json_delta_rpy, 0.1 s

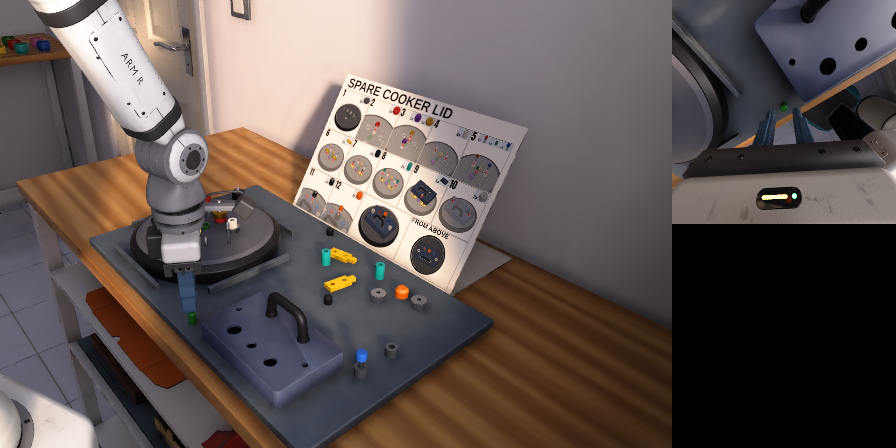R 389 -43 65, 0 1 -100, -78 -63 -1, 25. Base. Camera -113 -517 557, 79 38 -48, 45 -89 3

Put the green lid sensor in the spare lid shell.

{"arm": {"position": {"x": 0.1, "y": 0.0, "z": -7.5}}}
